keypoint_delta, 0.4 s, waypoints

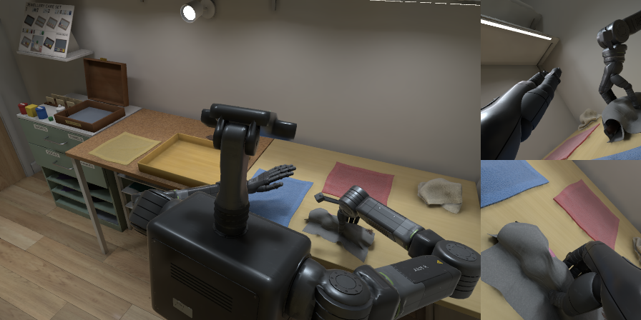R 349 825 852, -1 100 -4, 33 4 94, 11, tips 16 31 124, 21 62 125, 4 52 126, -12 53 122, -27 61 109. L 157 767 976, 90 44 -5, -43 90 4, 30, tips 56 -104 74, 27 -144 97, 4 -154 102, -17 -145 97, -40 -122 86. Base. Camera 1602, 0 54 84, 100 1 0

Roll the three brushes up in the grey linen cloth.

R504508506505501511497500491t500509498i500497499m500496498r500498499l500500500 L500500500500500500500500500t500500500i500500500m500500500r500500500l500500500 B500500500
